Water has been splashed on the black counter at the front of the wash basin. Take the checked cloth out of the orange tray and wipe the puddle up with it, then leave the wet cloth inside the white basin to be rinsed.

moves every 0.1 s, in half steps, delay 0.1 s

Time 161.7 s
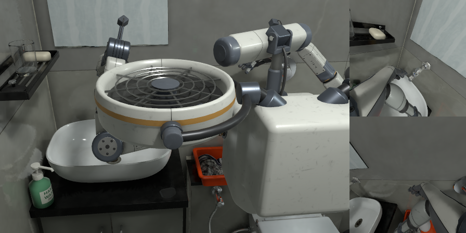C526 R563603562425566492495506600096t515488623i521606624m504606625r487607622l472604602e646618524 L451592522537562569592488462096t515512623i521394624m504394625r487393622l472396602e449618446

hold
R500496500 L500496500
R500484500e500484500 L500484500e500484500
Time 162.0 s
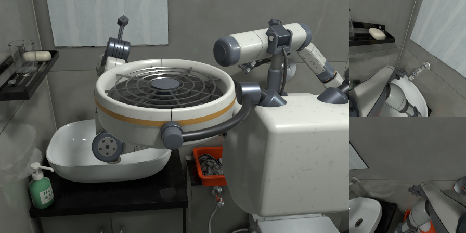C526 R563603562425566492495506600096t515488623i521606624m504606625r487607622l472604602e646618524 L451592522537562569592488462096t515512623i521394624m504394625r487393622l472396602e449618446

R500468500e500468500 L500468500e500468498
R500454500e498458502 L500456500e499458504
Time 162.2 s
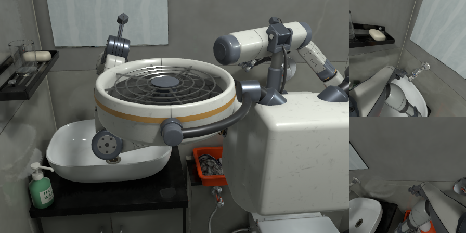C526 R563600562425566492495507600096t515488623i521606624m504606625r487607622l472604602e646617524 L451589522537562569592488462096t515512623i521394624m504394625r487393622l472396602e449616446

R500454500e498456502 L500454500e497456507
R500460500e500462500 L500460500e498462502
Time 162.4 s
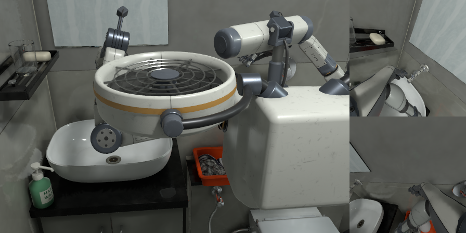C526 R563596562425566492495506600096t515488623i521606624m504606625r487607622l472604602e645612524 L451585522537562569592488462096t515512623i521394624m504394625r487393622l472396602e449612446

R500464500e500464500 L500464500e500462500
R500466500e500466500 L500466500e500466500
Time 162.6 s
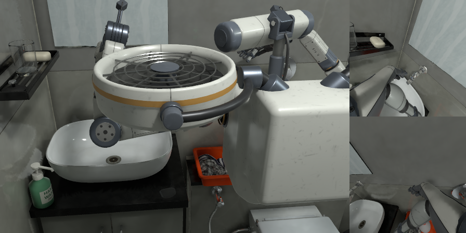C526 R563592562425566492495506600096t515488623i521606624m504606625r487607622l472604602e645608524 L451581522537562569592488462096t515512623i521394624m504394625r487393622l472396602e449607447

R500468500e500468500 L500466500e500466500
R500464500e500466500 L500464500e500466502
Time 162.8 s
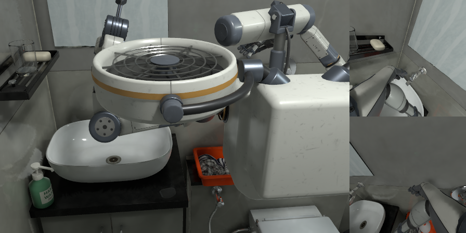C526 R563587562425566492495506600096t515488623i521606624m504606625r487607622l472604602e645604524 L451576522537562569592488462096t515512623i521394624m504394625r487393622l472396602e449604447

R500462500e500462500 L500462500e500462500
R500464500e500462500 L500464500e500462498
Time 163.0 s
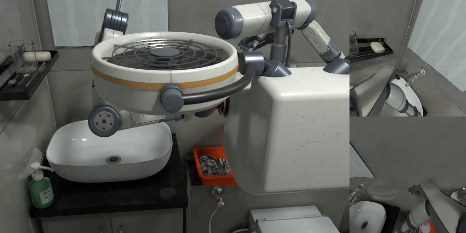C526 R563583562425566492495506600096t515488623i521606624m504606625r487607622l472604602e645600524 L451572522537562569592488462096t515512623i521394624m504394625r487393622l472396602e449600447

R500468500e500468500 L500468500e500468500
R500468500e500468498 L500468500e502468500
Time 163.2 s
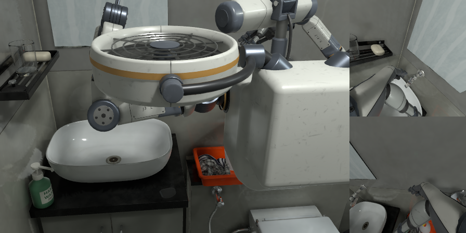C526 R563580562425566492495506600096t515488623i521606624m504606625r487607622l472604602e645596524 L451569522537562569592488462096t515512623i521394624m504394625r487393622l472396602e449596447

R500474500e503468495 L500474500e504470489
R500488500
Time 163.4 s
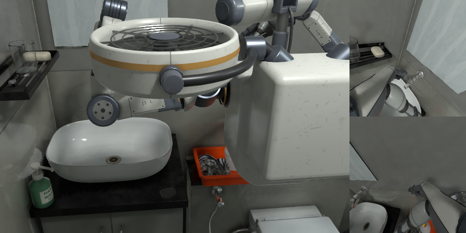C526 R563576562425566492495506600096t515488623i521606624m504606625r487607622l472604602e645593524 L451565522537562569592488462096t515512623i521394624m504394625r487393622l472396602e449592447

L500498500
hold
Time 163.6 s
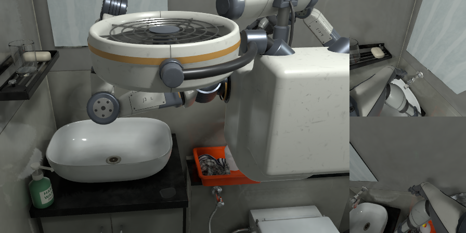C526 R563575562425566492495506600096t515488623i521606624m504606625r487607622l472604602e646591524 L451564522537562569592488462096t515512623i521394624m504394625r487393622l472396602e449590445

hold
hold
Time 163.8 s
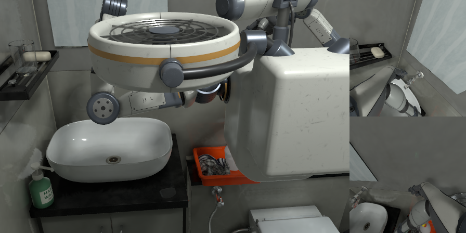C526 R563575562425566492495506600096t515488623i521606624m504606625r487607622l472604602e646591524 L451564522537562569592488462096t515512623i521394624m504394625r487393622l472396602e449590445

L505512503498504500500
L512530508498510500500
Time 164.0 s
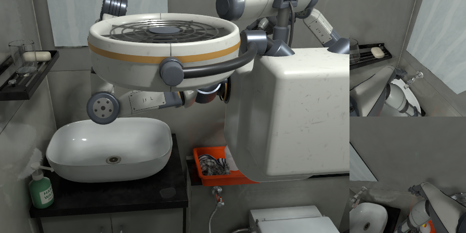C526 R563575562425566492495506600096t515488623i521606624m504606625r487607622l472604602e646591524 L452564522537562569592488462096t515512623i521394624m504394625r487393622l472396602e449590446

L519560510498516500500
L522584510498520498500
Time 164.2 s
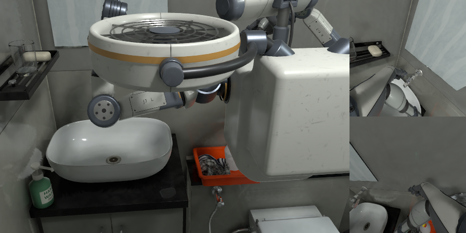C526 R563575562425566492495506600096t515488623i521606624m504606625r487607622l472604602e646591524 L453569523540563567590488457096t515512623i521394624m504394625r487393622l472396602e450592444

L520598510499522494500
L520606510502520491500
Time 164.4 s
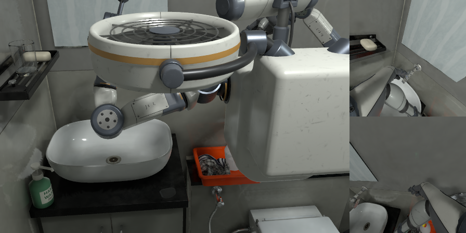C526 R563575562425566492495506600096t515488623i521606624m504606625r487607622l472604602e646591524 L456579524546563563586487451096t515512623i521394624m504394625r487393622l472396602e452597440

L522608510505518493500e547552449
L527608511507516492500
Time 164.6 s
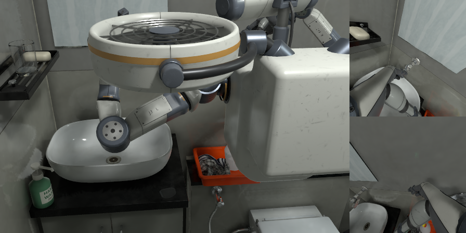C526 R563575562425566492495506600096t515488623i521606624m504606625r487607622l472604602e646591524 L459590526552561560581485444096t515512623i521394624m504394625r487393622l472396602e456603435

L532604516509514494500
L539600520509512496500
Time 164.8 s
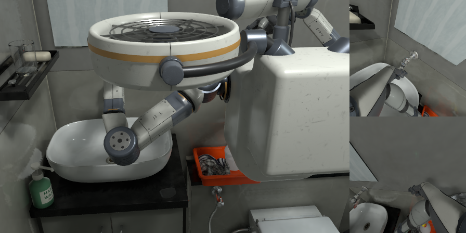C526 R563575562425566492495506600096t515488623i521606624m504606625r487607622l472604602e646591524 L462601527558557558577484439096t515512623i521394624m504394625r487393622l472396602e462608430

L548594523510512500500
L554590525511512504500
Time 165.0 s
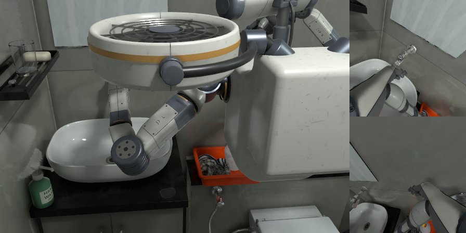C526 R563575562425566492495506600096t515488623i521606624m504606625r487607622l472604602e646591524 L467612530561554557574485434096t515512623i521394624m504394625r487393622l472396602e467614427

L563582530510514508500e525526495
L571576534511514512500e519524502
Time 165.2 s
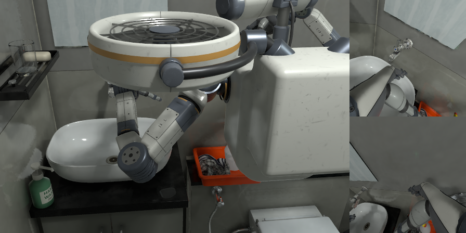C526 R563575562425566492495506600096t515488623i521606624m504606625r487607622l472604602e646591524 L473621533563553557571490430096t515512623i521394624m504394625r487393622l472396602e471618426

L579568535514516518500
L583560536515516523500
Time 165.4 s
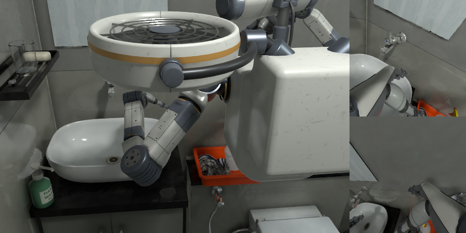C526 R563575562425566492495506600096t515488623i521606624m504606625r487607622l472604602e646591524 L481629537564553555567497426096t515512623i521394624m504394625r487393622l472396602e473620426

L583552534514516528500
L580546532515518532500
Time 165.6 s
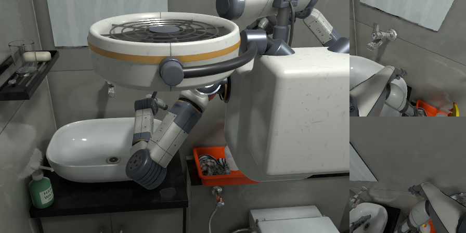C526 R563575562425566492495506600096t515488623i521606624m504606625r487607622l472604602e646591524 L490635541562556555562507422096t515512623i521394624m504394625r487393622l472396602e476624428

L574542529513516532500
L569540526511516532500
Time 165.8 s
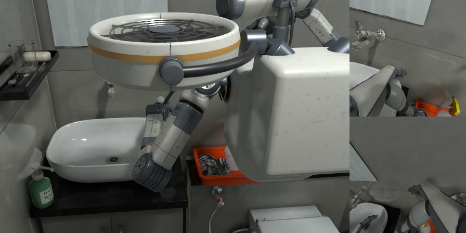C526 R563575562425566492495506600096t515488623i521606624m504606625r487607622l472604602e646591524 L499640544559560554556519419096t515512623i521394624m504394625r487393622l472396602e479629431

L567542525509516533500
L564544523509516533500
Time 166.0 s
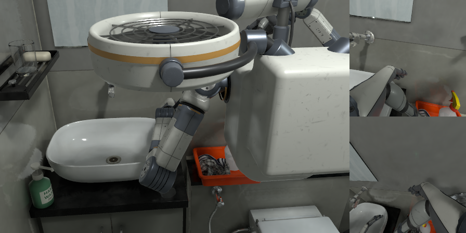C526 R563575562425566492495506600096t515488623i521606624m504606625r487607622l472604602e646591524 L506644547554564554548528417096t515512623i521394624m504394625r487393622l472396602e483634434

L562548522507516533500
L557550521505516532500
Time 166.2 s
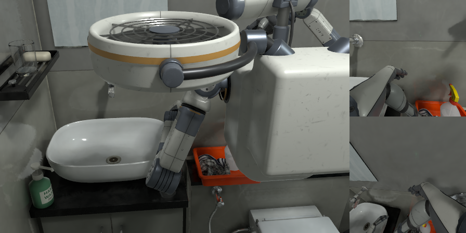C526 R563575562425566492495506600096t515488623i521606624m504606625r487607622l472604602e646591524 L512649550549569553539537416096t515512623i521394624m504394625r487393622l472396602e487637437

L555556519503518532500
L555560519501518535500
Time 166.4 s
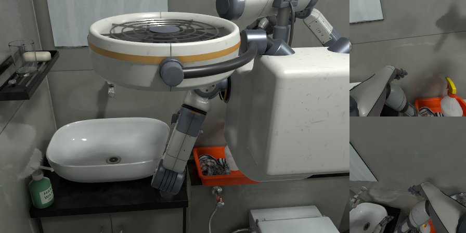C526 R563575562425566492495506600096t515488623i521606624m504606625r487607622l472604602e646591524 L518655552544574551529542414096t515512623i521394624m504394625r487393622l472396602e490640440

L551564520499518533500
L549568518497518533500
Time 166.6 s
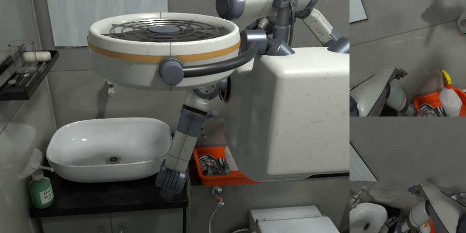C526 R563575562425566492495506600096t515488623i521606624m504606625r487607622l472604602e646591524 L524662554537579548518545413096t515512623i521394624m504394625r487393622l472396602e492642443

L544568517495516534500
L543570518492516532500
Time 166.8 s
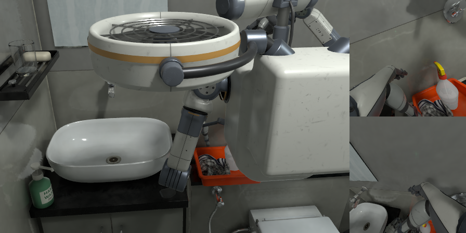C526 R563575562425566492495506600096t515488623i521606624m504606625r487607622l472604602e646591524 L528668556532583546509546411096t515512623i521394624m504394625r487393622l472396602e494644447

L541570518492518530500
L538566516492518528500
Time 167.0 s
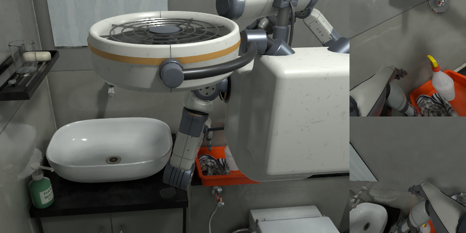C526 R563575562425566492495506600096t515488623i521606624m504606625r487607622l472604602e646591524 L533678558522589541496543410096t515512623i521394624m504394625r487393622l472396602e497645451

L532556514491514524500
L522542510492510520500
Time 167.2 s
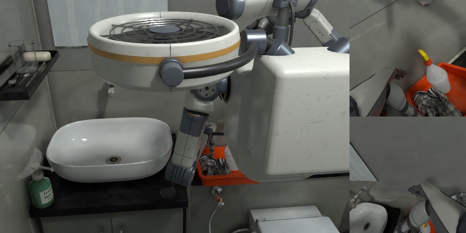C526 R563575562425566492495506600096t515488623i521606624m504606625r487607622l472604602e646591524 L537685560515592537485539409096t515512623i521394624m504394625r487393622l472396602e499647456

L516528507495508513500
L509518504497506507500
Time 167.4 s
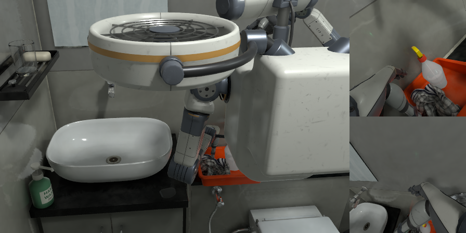C526 R563575562425566492495506600096t515488623i521606624m504606625r487607622l472604602e646591524 L539689561510594534480535409096t515512623i521394624m504394625r487393622l472396602e501647460

hold
L500502500500500502500
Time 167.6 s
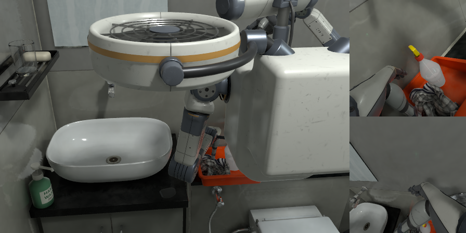C526 R563575562425566492495506600096t515488623i521606624m504606625r487607622l472604602e646591524 L540691561509594533478534409096t515512623i521394624m504394625r487393622l472396602e502647462

hold
hold
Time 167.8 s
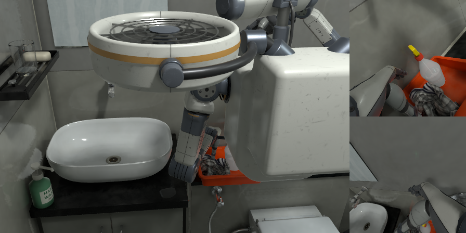C526 R563575562425566492495506600096t515488623i521606624m504606625r487607622l472604602e646591524 L540691561508594533477534409096t515512623i521394624m504394625r487393622l472396602e502647462

L500510502t500496501i500505501m500505500r500505500l500503502
L503524504
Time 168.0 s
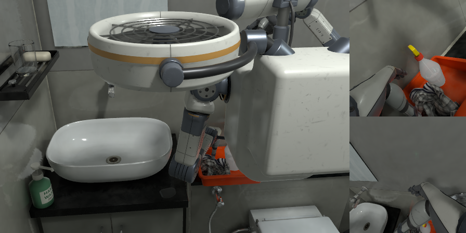C526 R563575562425566492495506600096t515488623i521606624m504606625r487607622l472604602e646591524 L540691561508594533477534409096t515512623i521394624m504394625r487393622l472396602e502647462

L504544509i500507501m500505500r500505500l500503502
L504562511500500498500t500493500i500506500m500505500r500505500l500504502
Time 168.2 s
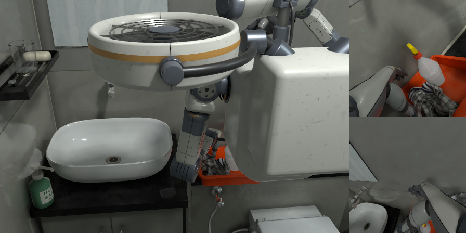C526 R563575562425566492495506600096t515488623i521606624m504606625r487607622l472604602e646591524 L540694562508594533477534409095t515508624i521399625m504398625r488398622l472398604e503648462

L505574513t500494500i500505500m500505500r500505500
L505574513500498500500t500494500i500504500m500505500r500505500l500503501
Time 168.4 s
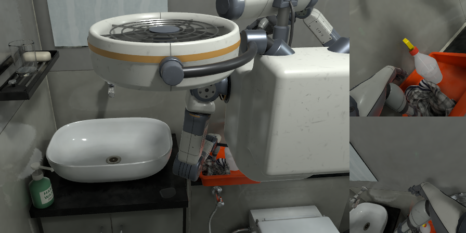C526 R563575562425566492495506600096t515488623i521606624m504606625r487607622l472604602e646591524 L541702563508594533478534409087t515505624i521404626m504401625r488401622l472401605e505648464

L505572513t500495500i500505500m500505500r500505500l500501501
L504566511t500494500i500505500m500505500r500505500
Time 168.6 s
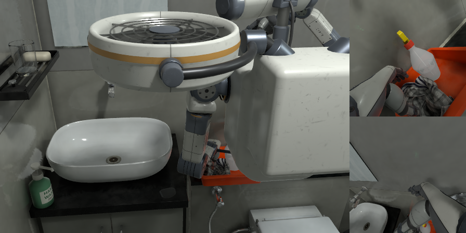C526 R563575562425566492495506600096t515488623i521606624m504606625r487607622l472604602e646591524 L541710565508594533478534408082t515502624i521406625m504404625r488404622l472402606e508648467

L502554510t500494500i500504500m500505500r500505500l501509504
L503540505t500494500i500505500m500505500r500505500l500501501
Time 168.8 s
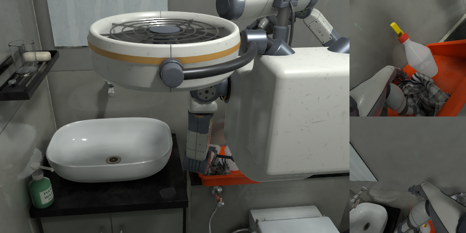C526 R563575562425566492495506600096t515488623i521606624m504606625r487607622l472604602e646591524 L542717567508594533478534408074t515498624i521410625m504407625r488407622l472402606e512648472

L501526504t500494500i500505500m500505500r500505500l500502501
L500516502t500495500i500505500m500505500r500505500l500505501
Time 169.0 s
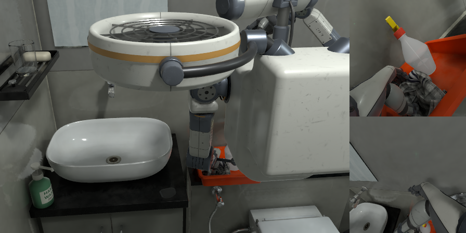C526 R563575562425566492495506600096t515488623i521606624m504606625r487607622l472604602e646591524 L542720567508594533479534408070t515495624i521411625m504409625r488409622l472407608e515647475

L500510502t500495500i500505500m500505500r500505500l500505502
Lt500495500i500505500m500505500r500505500l500505501
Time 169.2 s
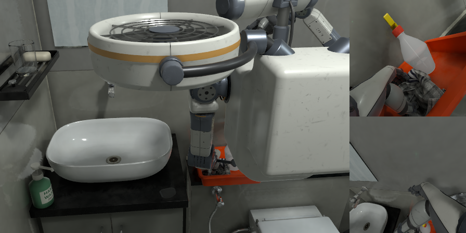C526 R563575562425566492495506600096t515488623i521606624m504606625r487607622l472604602e646591524 L542722567508594533479534408062t515491624i521415625m504413625r488413622l472410609e516647477

L500502500t500495500i500505500m500505500r500505500l500506500
Lt500496500i500505500m500505500r500505500l500504500
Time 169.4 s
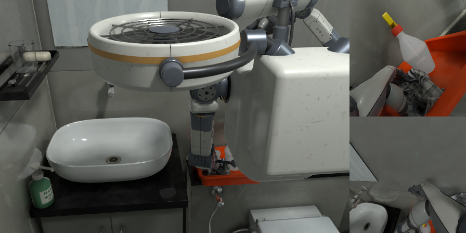C526 R563575562425566492495506600096t515488623i521606624m504606625r487607622l472604602e646591524 L542723567508594533479534408056t515488624i521418625m504416625r488416622l472412609e516647477

L500502500t500496500i500505500m500505500r500505500l500504500
Lt500496500i500505500m500505500r500505500l500505500
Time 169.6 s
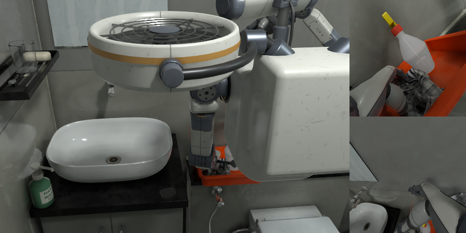C526 R563575562425566492495506600096t515488623i521606624m504606625r487607622l472604602e646591524 L542723567508594533479534408051t515486624i521421625m504419625r488419622l472416609e517647477

L500502500t500496500i500505500m500505500r500505500
L500502500t500496500i500505500m500505500r500505500l500504500
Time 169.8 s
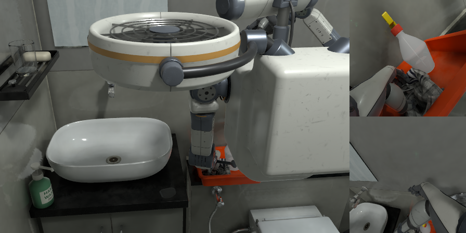C526 R563575562425566492495506600096t515488623i521606624m504606625r487607622l472604602e646591524 L542723567508594533479534408045t515484624i521424625m504422625r488422622l472419609e517647477

L500502500i500505500m500505500r500505500l500505500
L500502500t500496500i500505500m500505500r500505500l500505500
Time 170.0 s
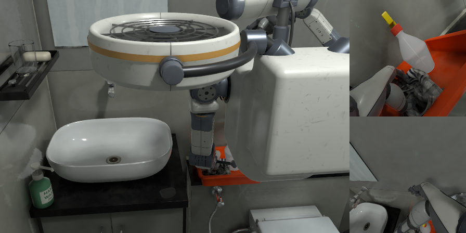C526 R563575562425566492495506600096t515488623i521606624m504606625r487607622l472604602e646591524 L542723567508594533479534408040t515481624i521428625m504425625r488425622l472421609e517647478

L500502500t500496500i500505500m500505500r500505500l500505500
L500504500t500496500i500505500m500505500r500505500l500505500
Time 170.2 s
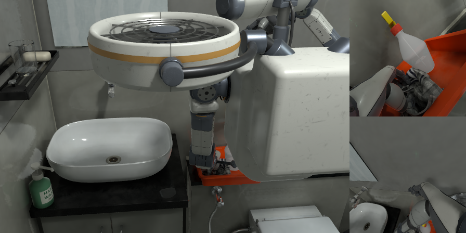C526 R563575562425566492495506600096t515488623i521606624m504606625r487607622l472604602e646591524 L542724567508594533479534408035t515480624i521431625m504428625r488428622l472425609e517647478

Lt500496500i500505500m500505500r500505500l500505500
L500502500t500496500i500506500m500505500r500505500l500505500
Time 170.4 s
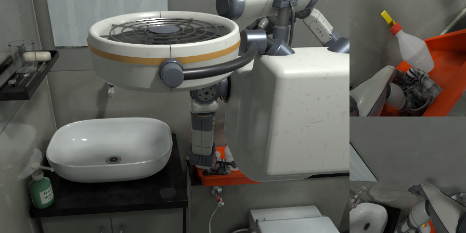C526 R563575562425566492495506600096t515488623i521606624m504606625r487607622l472604602e646591524 L542724567508594533479534408030t515477624i521434626m504431625r488431622l472428609e517647478

Lt500496500i500506500m500505500r500505500l500505500
L500502500t500496500i500506500m500505500r500505500l500505500
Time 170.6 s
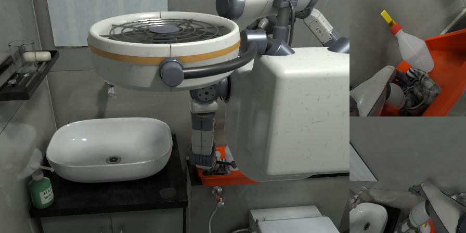C526 R563575562425566492495506600096t515488623i521606624m504606625r487607622l472604602e646591524 L542724567508594533479534408024t516475624i521437626m504435625r488435622l472431609e517646478

Lt499496500i500506500m500505500r500505500l501506500
L500502500t499495500i500506500m500505500r500505500l501506500
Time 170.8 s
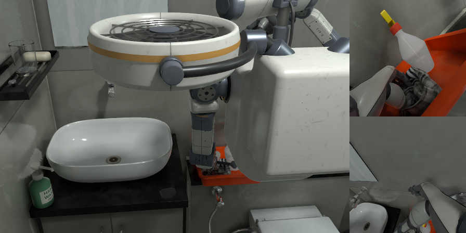C526 R563575562425566492495506600096t515488623i521606624m504606625r487607622l472604602e646591524 L542724567508594533479534408019t516473624i521441626m504438625r488438622l472434609e517646479

L500504500t500495500i500506500m500505500r500505500l500506500
Lt500495500i500506500m500505500r500505500l500505500
